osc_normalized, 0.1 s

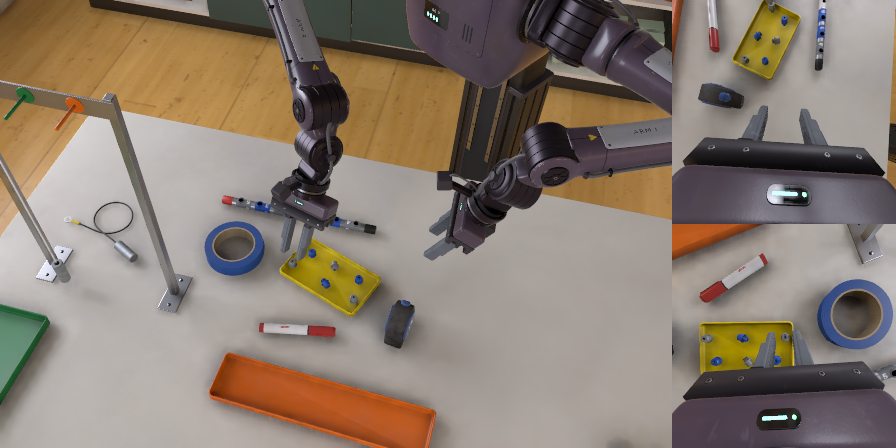R 585 62 56, 43 13 -89, 29 -96 0, 24. L 412 249 113, 28 -42 -87, -83 -56 0, 46. Base. Camera 1029 683 1086, -41 -47 -78, -75 67 0

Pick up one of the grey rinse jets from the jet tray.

[0.005, -0.008, -0.036, -0.002, 0.002, 0.023, 0.57, 0.000, 0.000, 0.000, 0.000, 0.000, 0.000, 0.17, 0.000, 0.000, 0.000]
